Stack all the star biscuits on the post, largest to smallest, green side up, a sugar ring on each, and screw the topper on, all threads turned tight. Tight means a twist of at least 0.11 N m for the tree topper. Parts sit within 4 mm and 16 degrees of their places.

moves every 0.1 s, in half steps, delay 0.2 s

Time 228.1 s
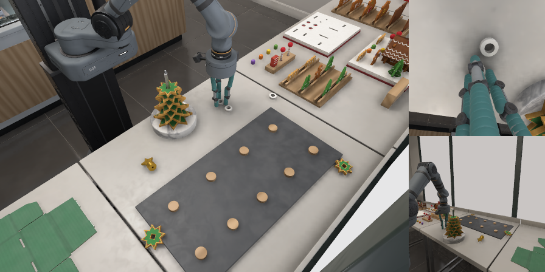C550 R510675440500600500525500403025e470561453

R499456499
R493434496
R484420491
R467416480
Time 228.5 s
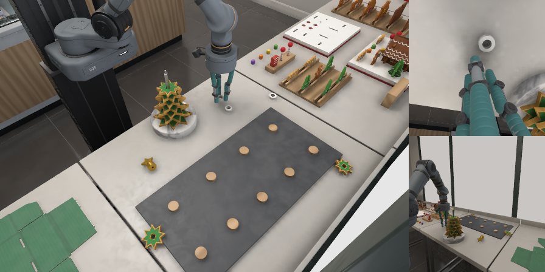C550 R510668440500600500525500403025e467559454

R451416473e438460505
R444416469
R444418469
R444420467
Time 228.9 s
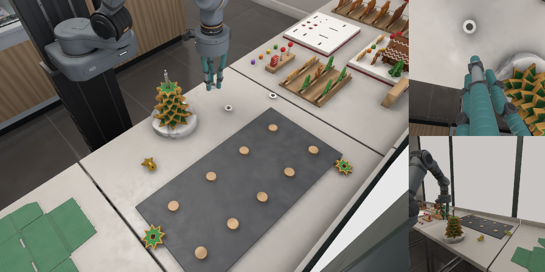C550 R502650435501600500525500403025e455550455

R444420467
R444418469
R442420468
R438428464
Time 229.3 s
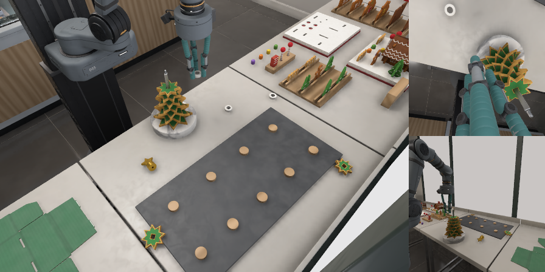C550 R490631428501600500525500403025e440544455

R436438463
R448462471
R467486480
R484500491
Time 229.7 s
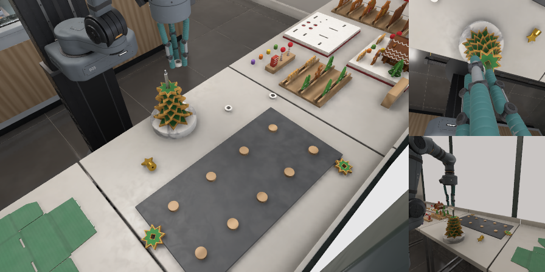C550 R477616420501600500525500403025e429541454

hold
hold
hold
R487508496
R474514492
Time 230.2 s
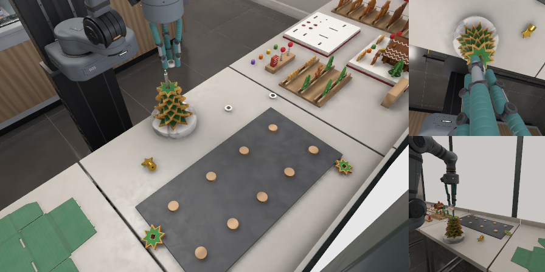C550 R473616419500600500525500403025e426541453

R476512494
R486506495
R494504497
R497504500
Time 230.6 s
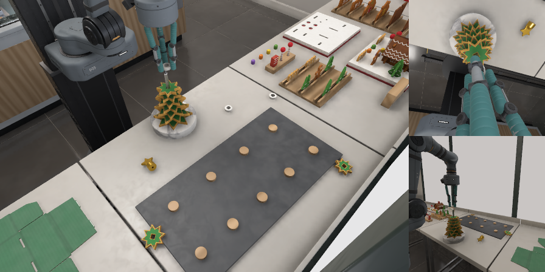C550 R469618417500600500525500403025e423540454

R497512500
R500520500
R500524500
R500520500
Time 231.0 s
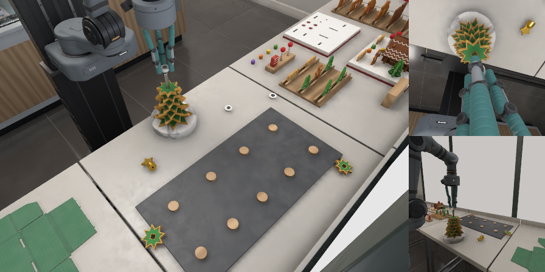C550 R468620417500600500525500403025e423540454

R499512501
hold
R500500500
hold
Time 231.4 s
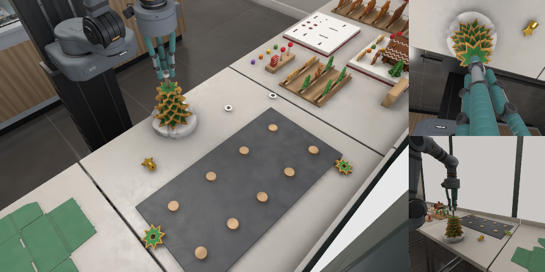C550 R468624417500600500525500403025e424540454

R500506500
R500536500
R500562500
R500554500
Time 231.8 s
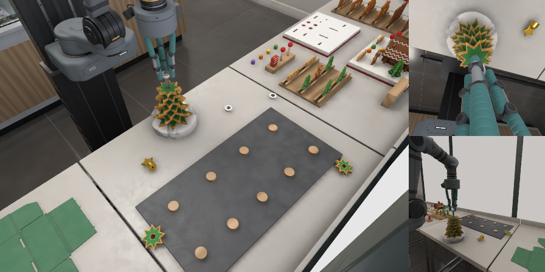C550 R468627417500600500525500403025e424540453

R500530500
R500510500
R500502500
hold
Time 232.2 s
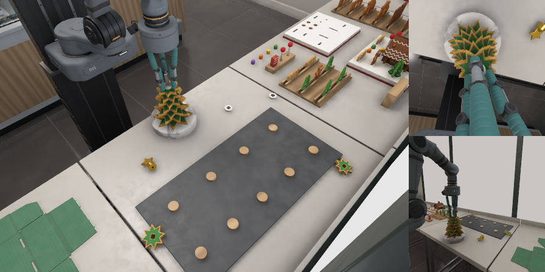C550 R468635417500600500525500403025e426541452

hold
R500500500500502500514
hold
hold
hold
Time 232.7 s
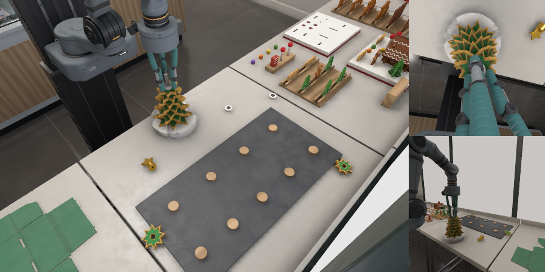C550 R468635417500600500524500403029e426541452

R500494500
R500472500
R500446500499498499523
R500420494
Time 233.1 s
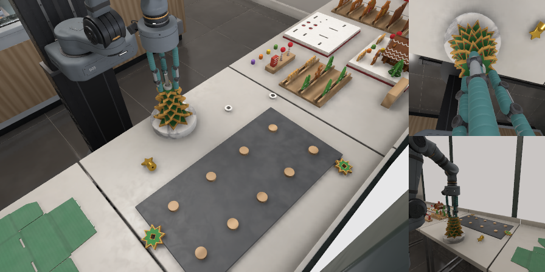C550 R468634417500600500524500403040e426541452

R497410483499496501500
R494442445496488502500
R493480408492478500500
R489502391490474499500
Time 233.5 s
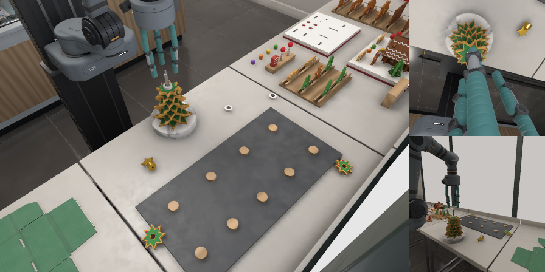C550 R468616412500600497529497404062e423540451

R488510390489474498500
R489520394487474496500
R489530397487474496500e507510452
R491542401489474498500
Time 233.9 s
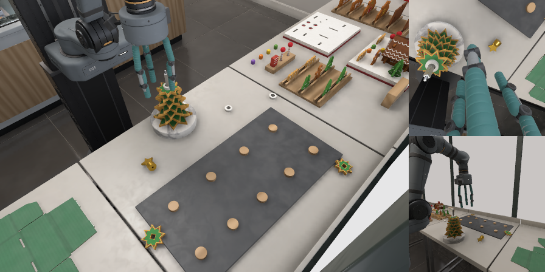C550 R466618388503599490548490413063e424542439

R491552404487474496500
R491556407487474496500
R490558408487474496500
R493558408487474496500
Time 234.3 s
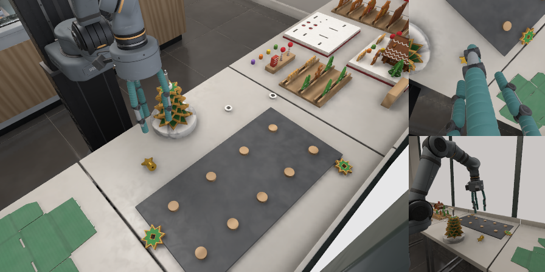C550 R464628369507598484562483423063e425544430

R493558408487476496500
R493558408486476498500
R491558410486474498500
R493558408487474496500
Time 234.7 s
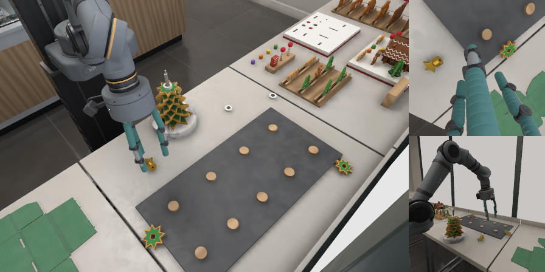C550 R462642347512597477576476440063e425552412

R491558407487474496500
R493560408487474496500
R493556414487476496500
R494540437490482496500
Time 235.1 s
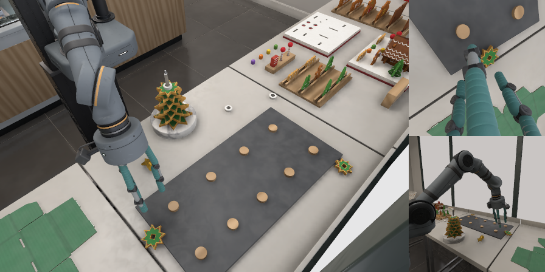C550 R460653329518595473585471457063e424559400

R497522462493490496500
R501508484
hold
hold
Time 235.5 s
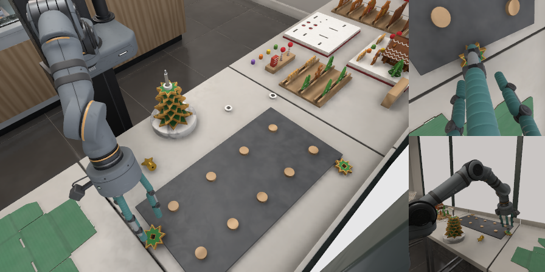C550 R459661317523593470589468468063e421569389

hold
R505522491
R512542484500498500500
R512544484
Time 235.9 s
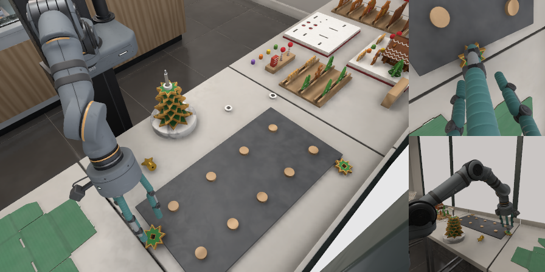C550 R460663317523592469589467468063e422570388

R508534488
R504520493
R504512496
hold
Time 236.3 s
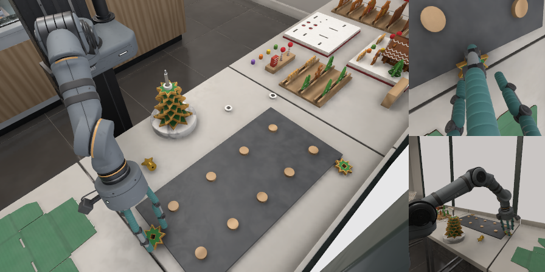C550 R462670314523593470589467469063e423576385

R501504501
hold
hold
hold
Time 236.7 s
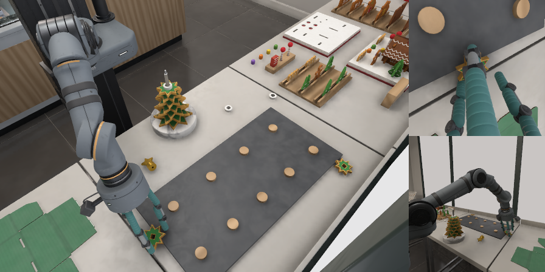C550 R462672314523592470589467469063e424577384

R500500500500500500483
hold
hold
hold
hold
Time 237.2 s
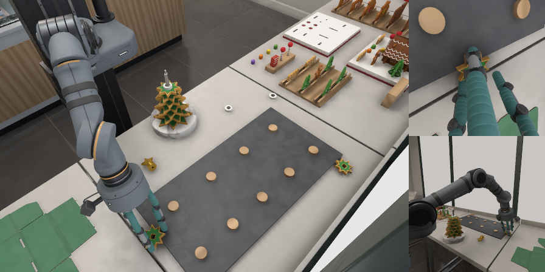C550 R462672314523592470589467469049e424577384

hold
R500482500500500500495
R500452503
R502430521499500501500
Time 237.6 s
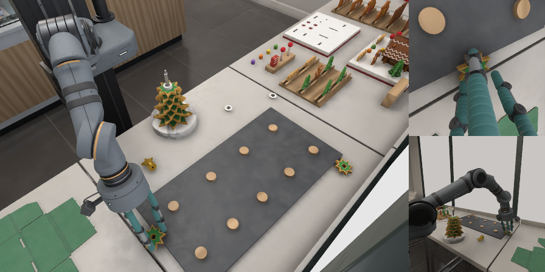C550 R462671314523592470589467469049e424577384

R507426548497498503500
R514432570497494503500
R516442586497492506500
R518450596497494506500
